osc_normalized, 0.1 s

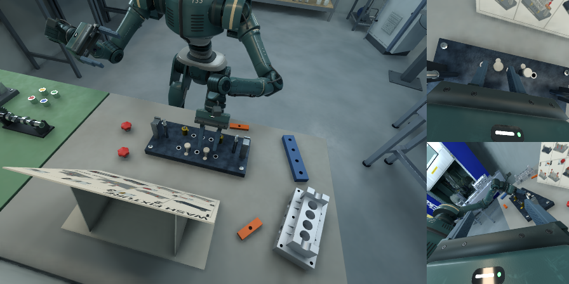R 482 -103 269, -2 100 -7, 90 -1 -43, 110. L 570 308 67, 58 9 -81, 15 -99 0, 42. Base. Camera 968 458 618, -59 -19 -78, -38 92 6

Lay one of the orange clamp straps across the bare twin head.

[0.000, 0.000, 0.000, 0.000, 0.000, 0.000, -1.00, 0.017, 0.006, 0.055, -0.001, 0.017, -0.049, 0.24, 0.000, 0.000, 0.000]
